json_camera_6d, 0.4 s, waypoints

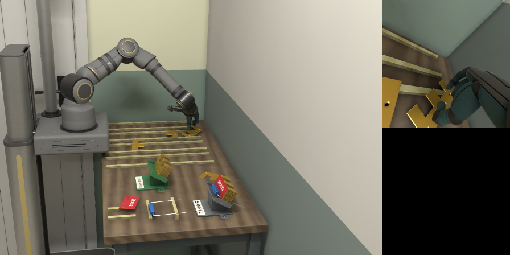R 5 2 2099, -3 88 47, 45 -41 79, 17, tips 14 19 90, 14 60 92, 6 37 62. Base. Camera 1626, 3 -93 -36
{"arm": {"position": [0.005, 0.002, 2.099], "rotation": [-0.895, -0.237, 0.379, 0.446, -0.412, 0.795], "gripper": 0.017, "thumb": [0.014, 0.019, 0.090], "index": [0.014, 0.060, 0.092], "middle": [0.006, 0.037, 0.062]}, "base": [0.000, 0.000, 0.000]}

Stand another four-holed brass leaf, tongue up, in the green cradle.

{"arm": {"position": [-0.002, 0.020, 2.110], "rotation": [-0.810, -0.318, 0.493, 0.584, -0.364, 0.725], "gripper": 0.018, "thumb": [0.014, 0.018, 0.090], "index": [0.014, 0.061, 0.092], "middle": [0.006, 0.037, 0.062]}, "base": [0.000, 0.000, 0.000]}
